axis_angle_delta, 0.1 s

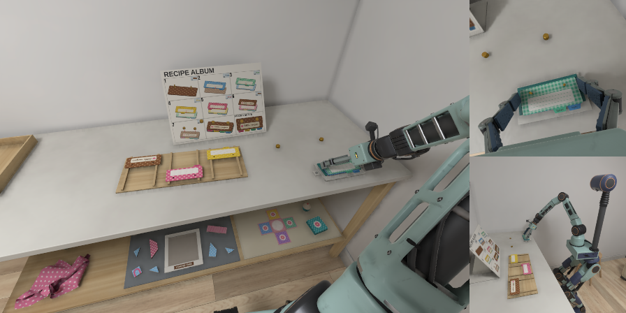R 529 -323 26, 57 8 -82, 13 -99 0, 129. Base. Camera 3 127 579, 73 -7 -68, -10 -99 0

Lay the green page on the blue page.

position: 0.0 0.0 -0.1; gripper: 13.8
